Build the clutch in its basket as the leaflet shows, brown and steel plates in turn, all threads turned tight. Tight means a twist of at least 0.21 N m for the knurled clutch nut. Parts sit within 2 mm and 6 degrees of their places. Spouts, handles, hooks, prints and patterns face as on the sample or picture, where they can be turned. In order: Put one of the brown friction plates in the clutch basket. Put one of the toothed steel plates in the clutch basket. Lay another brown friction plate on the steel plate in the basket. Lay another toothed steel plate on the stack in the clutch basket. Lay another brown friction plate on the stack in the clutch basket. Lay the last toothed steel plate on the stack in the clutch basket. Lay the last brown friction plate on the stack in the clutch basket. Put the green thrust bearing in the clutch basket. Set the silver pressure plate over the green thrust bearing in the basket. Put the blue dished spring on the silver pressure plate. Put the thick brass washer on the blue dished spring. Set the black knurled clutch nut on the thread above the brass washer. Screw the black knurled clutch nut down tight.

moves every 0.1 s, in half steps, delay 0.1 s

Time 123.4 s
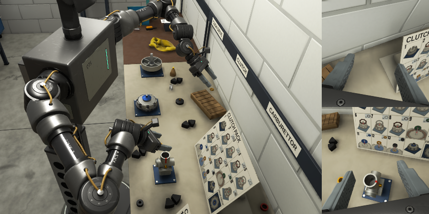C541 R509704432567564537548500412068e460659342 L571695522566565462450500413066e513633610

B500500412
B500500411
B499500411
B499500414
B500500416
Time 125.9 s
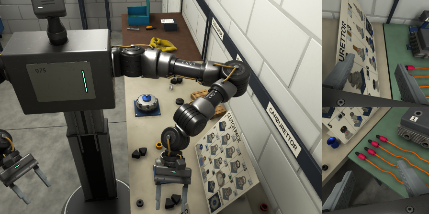C541 R405704374562564455442500419068e303662379 L513695357494565424400500508066e568633446

R502498501 B490500500
B480500500
B470499501
B460500500
B452500499
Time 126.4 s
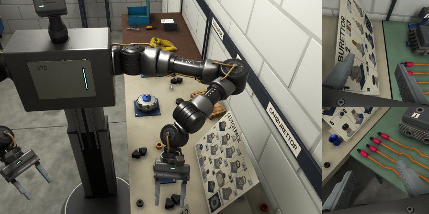C541 R405705380562565456442500419068e303663387 L513695363494565424400500508066e567633454

B445500498
B439500501
B435500500
B431500500
B429500500
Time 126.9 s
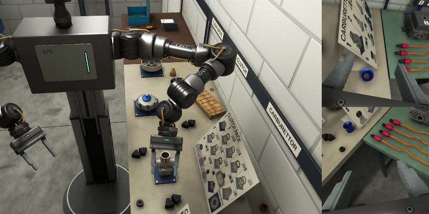C541 R400704410562564455441500419068e299663416 L508695393494565424400500508066e563633483

B429500500
B431500500
B434500500
B439500500
B446500500
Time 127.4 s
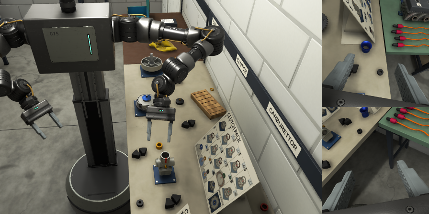C541 R395704448562564455441500419068e294663453 L503694430494564424400500508066e558633520

B453500500
B461500500
B469500500
B480500500
B491500500
